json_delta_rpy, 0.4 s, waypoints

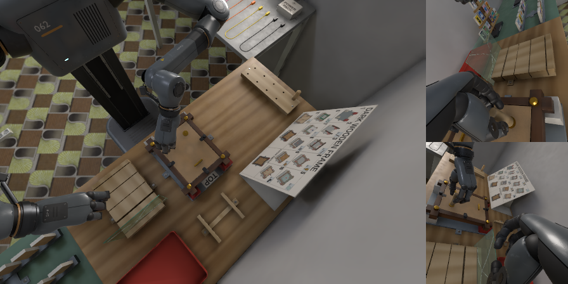R 541 -259 247, 1 1 -100, 49 87 1, 9, tips 17 28 108, 25 64 109, 6 44 75, -13 40 66. L 475 1 118, -2 1 -100, -61 79 2, 20, tips 17 -28 123, 25 -66 125, 6 -65 125, -13 -40 67. Base. Camera 751 -66 805, -22 26 -94, 68 73 4

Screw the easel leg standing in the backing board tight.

{"right": {"position": {"x": 0.2, "y": 0.0, "z": -0.1}, "thumb": {"thumb_x": -0.1, "thumb_y": 0.1, "thumb_z": 0.0}, "index": {"index_x": 0.2, "index_y": 0.0, "index_z": 0.0}, "middle": {"middle_x": 0.0, "middle_y": 0.0, "middle_z": 0.1}, "ring": {"ring_x": -0.2, "ring_y": 0.3, "ring_z": -0.2}}, "left": {"position": {"x": -1.0, "y": -2.4, "z": -0.3}, "rotation": {"roll": 0.2, "pitch": -0.3, "yaw": 47.1}, "thumb": {"thumb_x": -0.1, "thumb_y": 0.2, "thumb_z": 0.0}, "index": {"index_x": -0.1, "index_y": -0.4, "index_z": -0.1}, "middle": {"middle_x": 0.0, "middle_y": 0.6, "middle_z": 0.0}, "ring": {"ring_x": -0.2, "ring_y": 0.0, "ring_z": 0.1}}}
